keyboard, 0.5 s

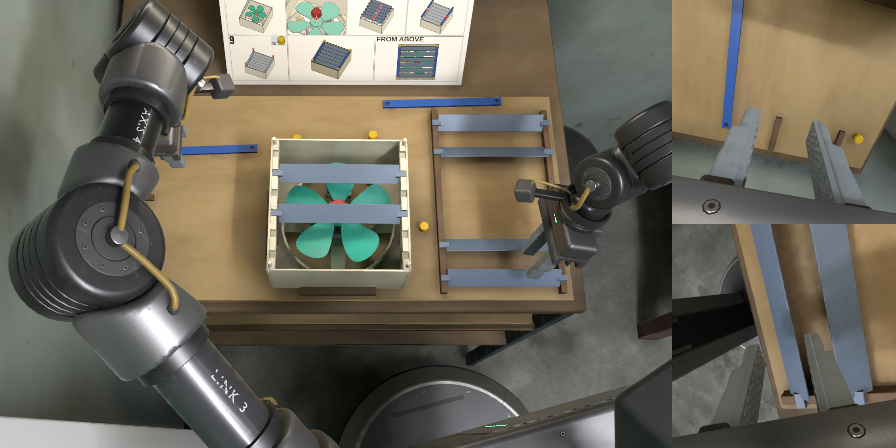R 316 963 261, -24 93 -28, 0 29 96, 32. L -214 848 395, 0 100 0, 1 0 -100, 37. Base. Camera 1045, 1 95 31, 100 -1 0

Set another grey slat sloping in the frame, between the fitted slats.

R> a10 f38 s12 q1 L> x1
